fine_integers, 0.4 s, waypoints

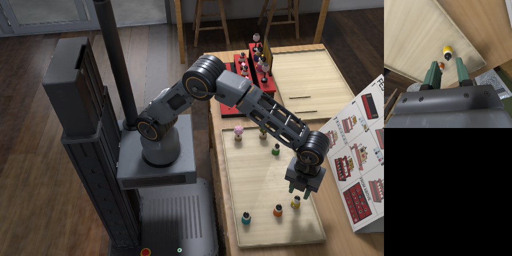R 486 -280 95, 0 0 -100, 81 -58 0, 34. Base. Camera 175 -831 962, 0 70 -72, 100 -6 -6
48586,-28031,9508,-27929,-14325,58,3398,0,0,0

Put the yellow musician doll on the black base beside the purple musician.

48522,-28154,4940,-28174,-13876,61,3398,13,0,0
